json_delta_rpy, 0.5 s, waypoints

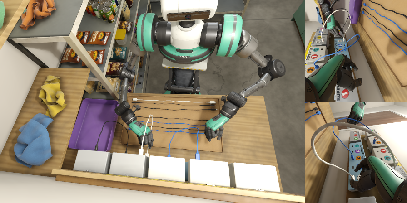R 599 -121 219, 76 18 -63, 6 94 35, 16, tips 15 25 124, 15 69 125, 7 44 74, -10 40 66, -21 39 59. L 500 204 197, 69 22 -69, -31 95 0, 16, tips 15 -25 124, 15 -68 125, 7 -43 74, -10 -40 66, -21 -39 60. Base. Camera 699 50 1034, -38 -21 -90, -20 97 -14

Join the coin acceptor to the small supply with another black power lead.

{"right": {"position": {"x": -17.8, "y": -21.1, "z": -6.7}, "rotation": {"roll": 9.4, "pitch": 1.3, "yaw": -16.0}, "thumb": {"thumb_x": -0.1, "thumb_y": -0.5, "thumb_z": -0.2}, "index": {"index_x": -0.2, "index_y": -0.1, "index_z": 0.0}, "middle": {"middle_x": -0.1, "middle_y": 0.0, "middle_z": -0.1}, "ring": {"ring_x": -0.1, "ring_y": 0.0, "ring_z": -0.2}, "little": {"little_x": 0.2, "little_y": 0.0, "little_z": -0.1}}, "left": {"position": {"x": -12.6, "y": -8.8, "z": -31.4}, "rotation": {"roll": -0.1, "pitch": -0.5, "yaw": 18.6}, "thumb": {"thumb_x": -0.2, "thumb_y": -0.2, "thumb_z": -0.3}, "index": {"index_x": -0.2, "index_y": 0.1, "index_z": 0.0}, "middle": {"middle_x": -0.9, "middle_y": -0.1, "middle_z": -0.2}, "ring": {"ring_x": 0.0, "ring_y": 0.0, "ring_z": 0.2}, "little": {"little_x": 0.2, "little_y": -0.4, "little_z": -0.6}}, "base": {"forward": 0.2, "left": 0.0, "turn_left": 0.0}}
